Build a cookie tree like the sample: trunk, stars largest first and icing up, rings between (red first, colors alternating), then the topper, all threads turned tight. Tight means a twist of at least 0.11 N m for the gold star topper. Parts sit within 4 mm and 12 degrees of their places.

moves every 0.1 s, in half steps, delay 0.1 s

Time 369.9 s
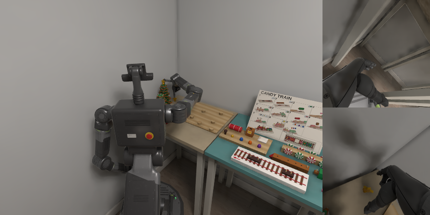C529 R523684644500600500512500599072t515488623i519602625m505547597r490541566l479540559e556643549 L466793516595522476485467407096t515512623i521394624m504394625r487393622l472396602e392715464

Rm502536510
Rm501520501
hold
hold
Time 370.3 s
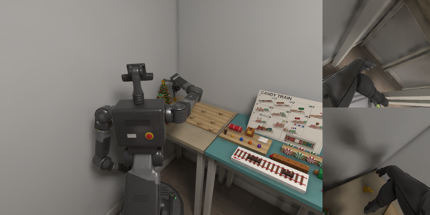C529 R523684644500600500512500599096t515488623i524605624m506602626r490541566l479540559e556643549 L466793516595522476485467407096t515512623i521394624m504394625r487393622l472396602e392715464

R499500498t500507502i500498501m500499500
R499502498500498500500t500512501i500492501m500492499
R499504498t500515501i500488501m500488500
R500504500500496500500t499511500i500488500m500489500
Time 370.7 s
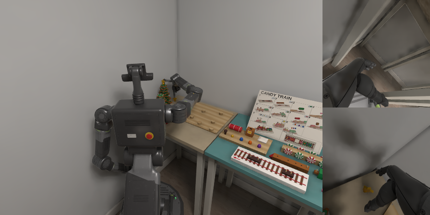C529 R523684644500600500511500599088t516497625i523599626m506601625r490541566l479540559e557643549 L466793516595522476485467407096t515512623i521394624m504394625r487393622l472396602e392715464

R500502500t499510500i500490500m500488500
R499504498t500512500i500489500m500488500
R499508498t500513500i500489500m500488500e504498498
R499516498t500511500i500489500m500488500
